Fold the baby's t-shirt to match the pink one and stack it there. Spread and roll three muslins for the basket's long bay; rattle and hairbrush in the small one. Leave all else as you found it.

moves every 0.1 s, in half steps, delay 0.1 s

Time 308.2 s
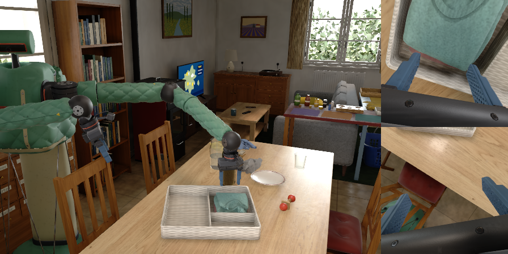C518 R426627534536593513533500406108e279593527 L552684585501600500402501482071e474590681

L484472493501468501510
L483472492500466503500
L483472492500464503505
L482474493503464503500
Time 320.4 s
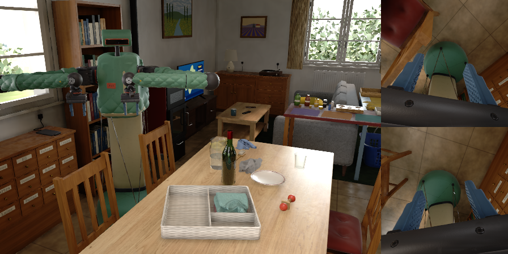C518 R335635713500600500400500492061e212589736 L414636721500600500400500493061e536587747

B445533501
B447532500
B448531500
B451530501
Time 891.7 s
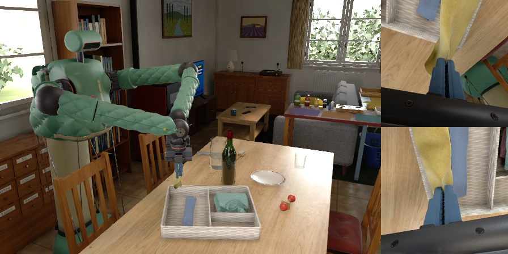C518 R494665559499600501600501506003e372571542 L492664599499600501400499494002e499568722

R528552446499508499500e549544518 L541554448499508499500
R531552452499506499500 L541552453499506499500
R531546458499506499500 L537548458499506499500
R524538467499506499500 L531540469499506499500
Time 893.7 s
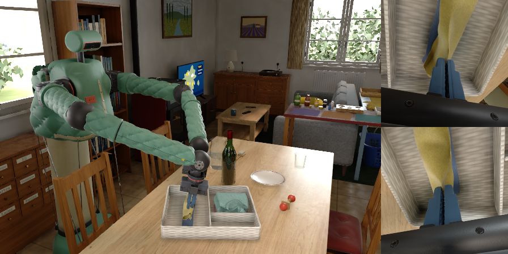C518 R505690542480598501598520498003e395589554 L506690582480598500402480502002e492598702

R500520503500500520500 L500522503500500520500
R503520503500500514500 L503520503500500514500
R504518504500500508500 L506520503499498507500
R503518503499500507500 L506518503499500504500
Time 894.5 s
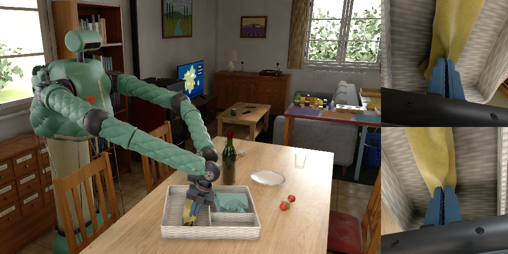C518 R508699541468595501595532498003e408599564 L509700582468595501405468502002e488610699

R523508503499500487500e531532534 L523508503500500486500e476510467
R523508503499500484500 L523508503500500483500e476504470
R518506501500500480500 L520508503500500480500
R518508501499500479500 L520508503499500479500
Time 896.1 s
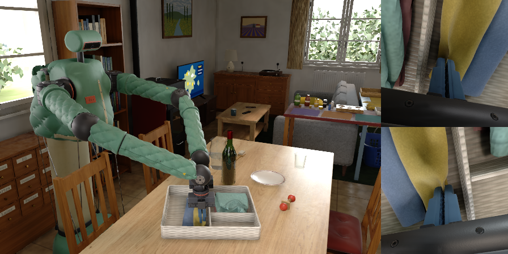C518 R519706541506600500600494498003e398601556 L520706581505600500400505502002e488603697

R500496503499500501503 L500496503500500500505
Re528516525
R497496503500500500505 L497496503500500500507
hold
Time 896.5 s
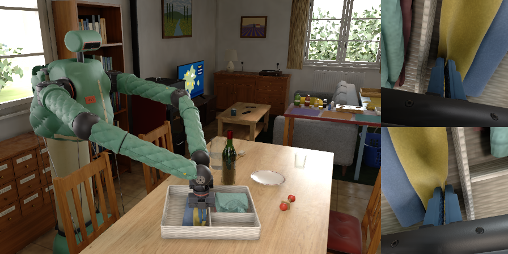C518 R519706541505600500600495498007e399601557 L520706581505600500400505502008e488603697

R497494503500500500504 L497494503500500500503
hold
R499494501499500499504 L499496504500500500504
hold
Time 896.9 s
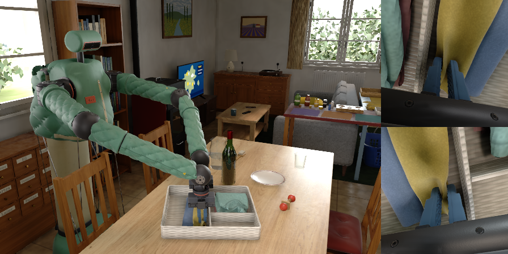C518 R519706541505600500600495498011e399600557 L520706581505600500400505502011e488603697

L497494503
R497490503 L499490501
R497484503 L500484503
R497480503 L499482504e486512480
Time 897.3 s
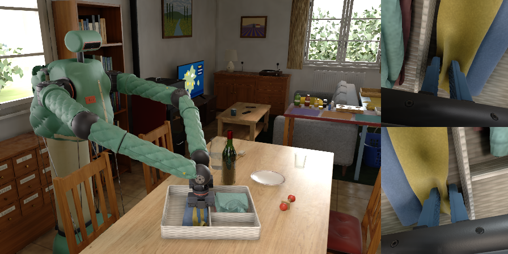C518 R519706541506600500600494498015e398600556 L520706581505600500400505502015e488603697

R497480503499500501503 L497482503e484510482
R500482503 L497482503e484510479
R500482503500500500504 L499480504500500500504e487516482
R497472503501500501500 L499472501e487512484
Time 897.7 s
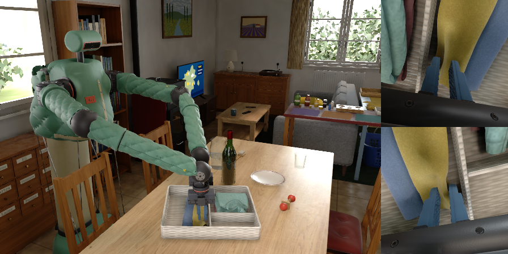C518 R519702541505600500600495498015e398598556 L519702581505600500400505502015e489600698

R494462503501500504507 L497464503500500503507
R496458504500500506500 L494458503500500506500
R493458504499500504509 L493460504500500506503
R483448503 L483448503
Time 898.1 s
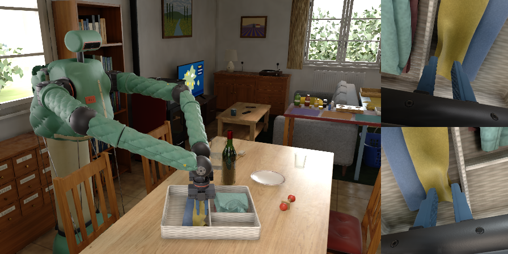C518 R518695541503600500600497498025e397595555 L519695581502600500400502502025e490597699

R473438501500500503504e494484497 L473440504499500501503e497482492
R467432501e492474494 L467432501e497474492
R467432504500500503503 L467434504501500501504
R466432503 L466434503
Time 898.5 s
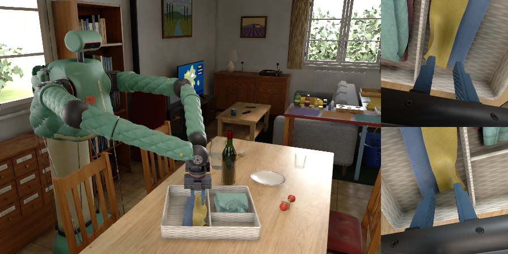C518 R513683541501600500600499498032e392586552 L514683581501600500400501503032e492589702

R470438504 L470438501500500503500
R482464504 L483462503
R494484503
hold
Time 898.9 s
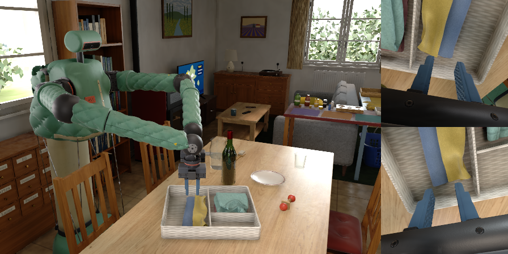C518 R508673541501600500600499498032e385580548 L509673582500600500400500502032e493582704

L500498503
hold
hold
L497492506
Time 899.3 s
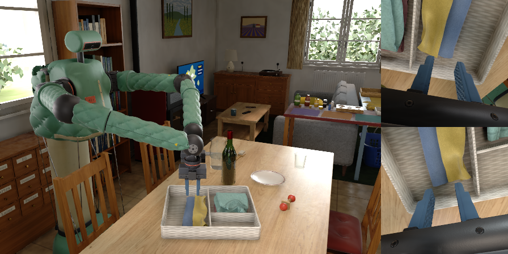C518 R508674541500600500600500498032e385580548 L509674581500600500400500502032e493583704

R497494503
hold
hold
hold
hold
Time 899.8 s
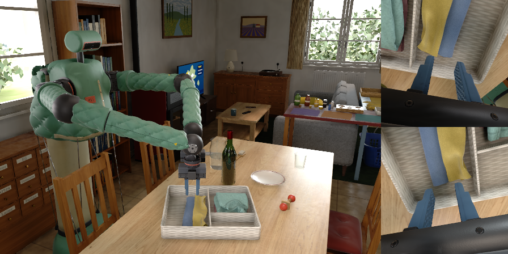C518 R508673541500600500600500498032e385580548 L509673582500600500400500502032e493582704

R494492506 L494492511500498500500e493508487
R492486511500498500500 L489486520
R484478524500496500500 L479478530500496500500
R479472535500494500500e506496503 L470476538500494500500
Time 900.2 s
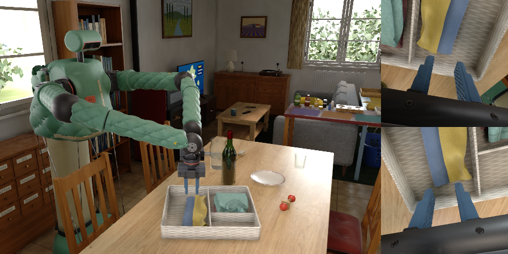C518 R507672543500600500600500499032e384579547 L507672584500600500400500501032e494580706

R473464549500492500500e497488500 L462466549500492500500
R470458561500490500500e497484500 L456460561500490500500
R469456568499488501500 L452456568500488500500
R469456571500486500500 L450456569500486500500e514470545
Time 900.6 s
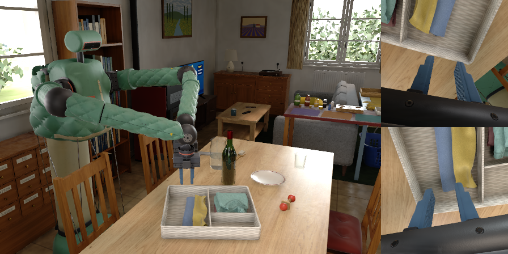C518 R502666552500600500600500504032e379573545 L500666593500600500400500496032e498572716

R472458574500486500500 L452458571501486501500e511466545
R473460572501486501500 L453462569501486501500e510472544
R477462574501486501500 L455462571500486503500e511478548
R477462576500484500500 L455462574500484503500e510476550
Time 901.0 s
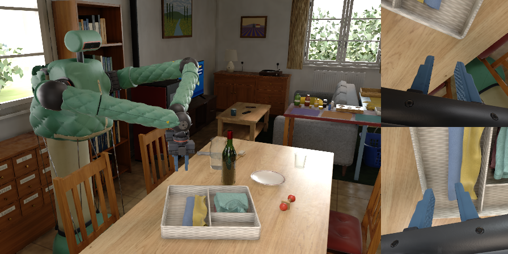C518 R496658567500600500599500515032e375567544 L490658608501600500401501486032e501562728

R479464578500484500500 L458464574501484501500
R480466579501484501500 L460466574500484500500
R483468582501484501500 L460466574500484500500
R487468581500484500500e528488517 L462468575501484501500e503478548
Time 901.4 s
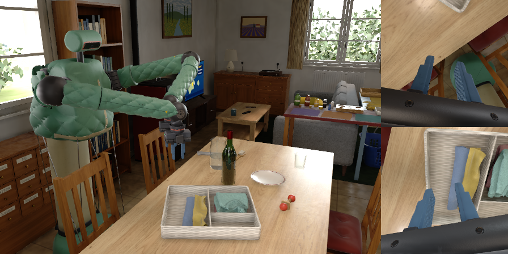C518 R491650585500600500596500528032e374563545 L480650625501600499404501473032e502554742

R489470582500482500500e533484521 L465470575501482501500e501478549
R490470586500482500500 L466470576501482501500e503484554
R491472591500482500500 L467472578501480501500e501486555
R493472589500482500500 L470474578501480501500e500484557
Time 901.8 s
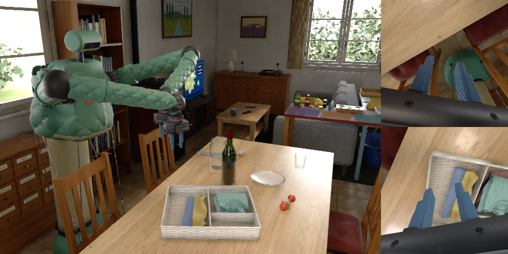C518 R490645601501600500592499539032e378558548 L474645639501600500408500462032e503547755

R496474589501480501500 L470476578500480500500e500486559
R499476586501480501500 L473476575500482500500e499490558
R500482576500482500500 L479480564501484501500e499494549
R499486561500486500500 L484486549501486501500
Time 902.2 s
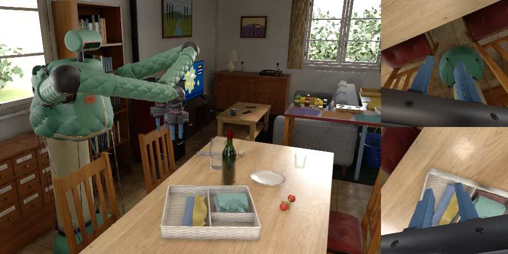C518 R489639621500600500585500553032e385554553 L467639657501600500415500448032e502542769

R500488542500492500500 L487490533500490500500
R499494524500496500500 L492492520500494500500
R499496510
hold
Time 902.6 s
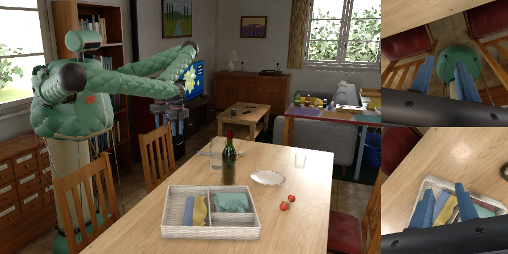C518 R489638629500600500582500557032e389553556 L465638663500600499418500442032e501540776

hold
L496498501
hold
hold
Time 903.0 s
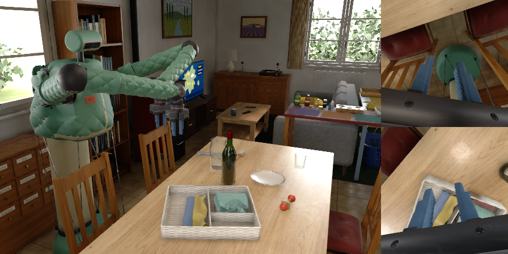C518 R489638629500600500582500558032e390553556 L465638663500600500418500442032e501540777

L499498499
R499500499 L499500499
R499500499
hold
hold
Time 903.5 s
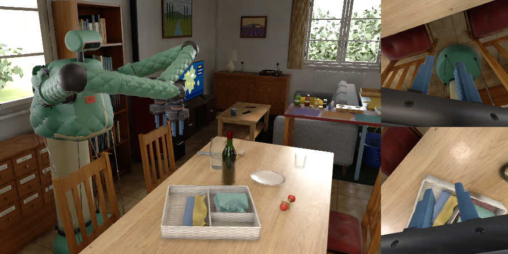C518 R489638629500600500582500557032e390553556 L465638663500600500418500442032e501540777

B500500503
B500500512
B500500525
B500500537
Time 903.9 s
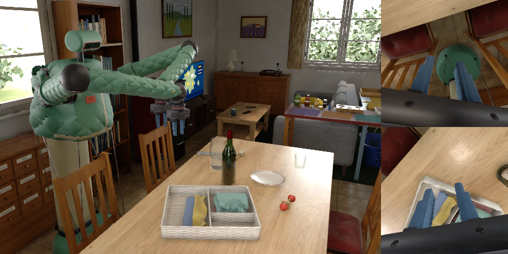C518 R492638632500600500580500560032e392553557 L467638666500600500420500440032e500540779

B500500548
B500500560
B500500567
B500500574
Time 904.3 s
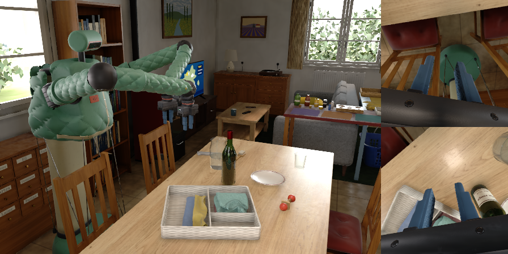C518 R504638659500600500570500571032e415553567 L474638688500600500430500428032e491540802

B500500576
B500500577
B500500576
L497498500 B500500570
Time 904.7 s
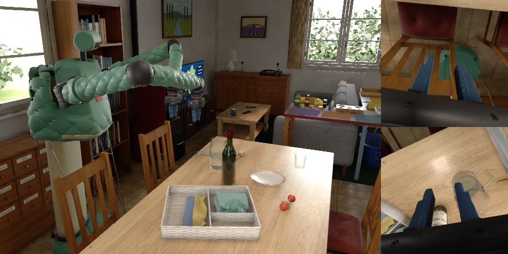C518 R515638699500600500552500585032e448553590 L479638721500600500448500415032e470540836

B500500565
B500500554
B500501544
B500501533
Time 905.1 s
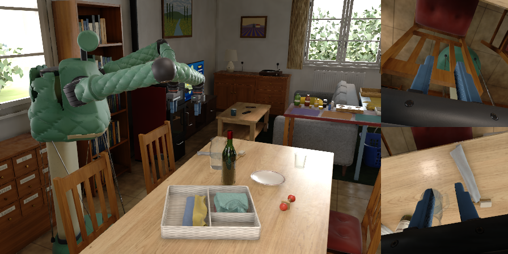C518 R517638733500600500536500593032e472553615 L478638748500600500464500407032e447540860

B500500519
hold
hold
hold
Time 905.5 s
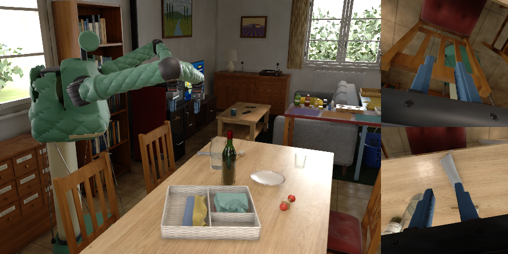C518 R516638742500600500532500595032e479553624 L476638755500600500469500405032e438540867

hold
hold
R507500501 L504500501 B500500500
R520506500500498500500 L513506499500498500500
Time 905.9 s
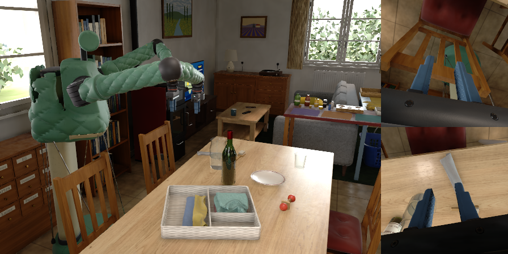C518 R516638742500600500532500595032e479553624 L477638755500600500469500405032e438540868

R537514500500494500500 L531514494500496500500
R552522501500492500500 L550522493500494500500
R566534501500492500500e521536535 L562532492500492500500e535532473
R574542503500492500500e523540542 L571540492500490500500e540534466
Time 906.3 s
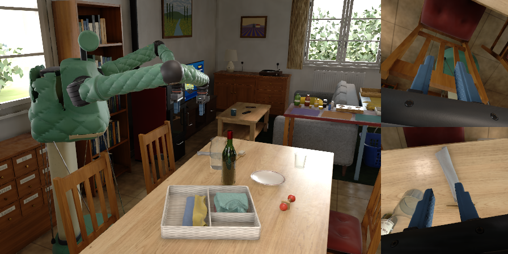C518 R524641742500600500529500596032e481557626 L483641754500600500471500404032e441543865

R572542504500492500500e523544542 L569544490500492500500e541538465
R568544503501492499500e521550541 L566546490499492499500e541544465
R564546501500492497500e521550541 L562548489500492497500
R561552499500492497500e521554544 L558552490500494497500
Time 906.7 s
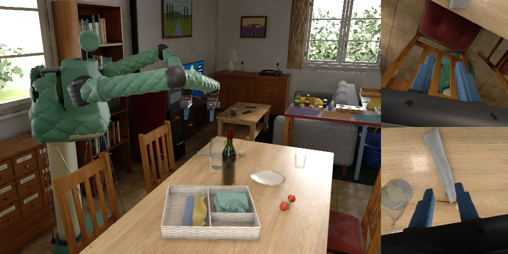C518 R542653743499600500522500598032e484564633 L501653752499600500478499402032e448549859

R557552497e518552541 L555552490500496497500
R554558497501496499500 L552558490500496500500
R548558494 L548558489500496500500
R545562492499498499500 L544562490
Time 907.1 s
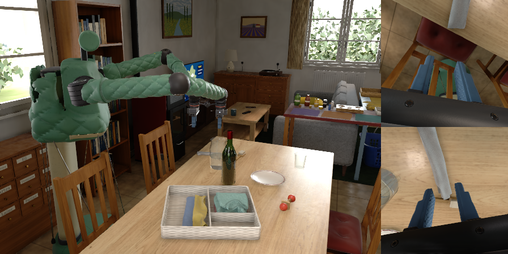C518 R555665742499600500518500598032e487572639 L513665750499600500482500402032e455557852

R541564493499498499500e513558544 L541564490500498497500e533558462
R537568494e511560545 L537568492e531558460
R535574493501498499500e510566544 L535574490e530566462
R531576494e508570545 L533576490e527570465
